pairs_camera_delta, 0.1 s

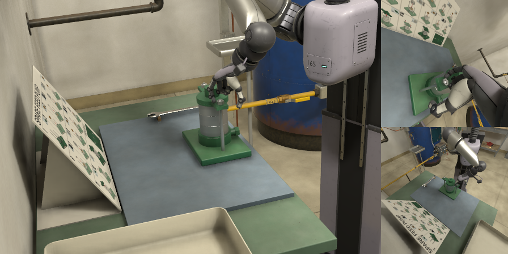R 90 -61 1291, 8 91 41, -77 -21 61, 43, tips 13 2 100, 15 77 101, 5 37 62, -8 34 55. Base. Camera 658, -8 -91 -41

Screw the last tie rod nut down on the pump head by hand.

position x=-2 y=-4 z=+7 rotation rx=+0.0 ry=+0.2 rz=+0.1 grip=+2 thumb thumb_x=+0 thumb_y=+0 thumb_z=+0 index index_x=-2 index_y=+3 index_z=-1 middle middle_x=+0 middle_y=-1 middle_z=-1 ring ring_x=+0 ring_y=+0 ring_z=+0 | base forward=+0 left=+0 turn_left=+0.0
